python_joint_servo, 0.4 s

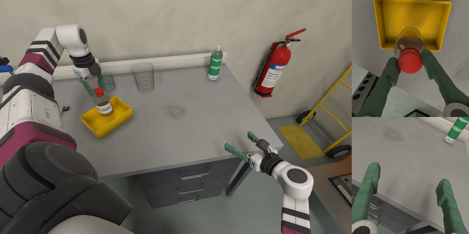R joints 23 -4 66 -116 54 -81, 532 45 967, 46 82 -34, 88 -47 5, 94. L joints 27 77 42 -116 99 -119, 370 607 1061, 0 -1 -100, 98 18 0, 36. Torso joints 843. Camera 115 46 1489, 55 38 -75, 57 -82 0
right.servo_j([0.396, -0.067, 1.151, -2.016, 0.951, -1.415])
right.gripper.move(0.094)
left.servo_j([0.468, 1.347, 0.729, -2.021, 1.734, -2.076])
left.gripper.move(0.036)
torso.move(0.843)

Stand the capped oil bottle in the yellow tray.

right.servo_j([0.397, -0.067, 1.150, -2.015, 0.951, -1.415])
left.servo_j([0.453, 1.287, 0.686, -2.053, 1.663, -2.097])
left.gripper.move(0.025)
